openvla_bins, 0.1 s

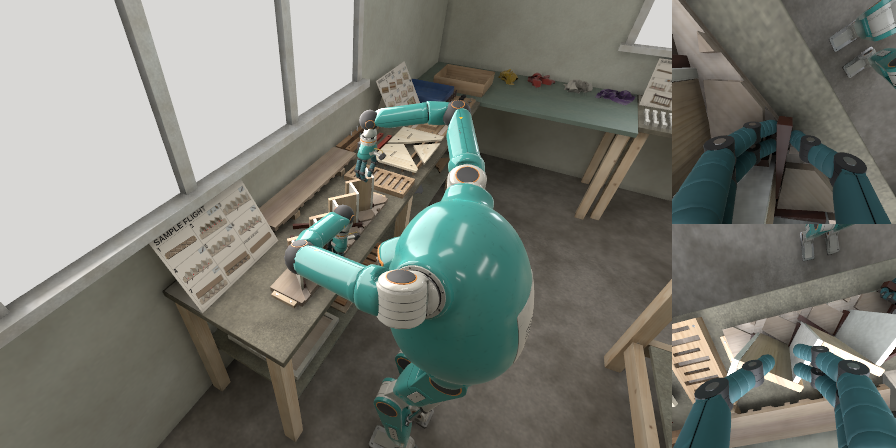R 122 -192 1485, 1 76 65, -67 49 -56, 20, tips 0 -19 145, 12 18 147, -12 18 146. L -4 142 1417, -13 73 67, 34 67 -66, 11, tips 0 14 146, 12 -14 147, -12 -14 146. Base. Camera 1064, -1 -76 -65

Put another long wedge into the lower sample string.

128 128 128 128 128 128 41 128 128 128 128 128 128 128 128 128 128 128 128 128 128 128 35 128 130 128 128 127 128 128 126 128 128 128 128
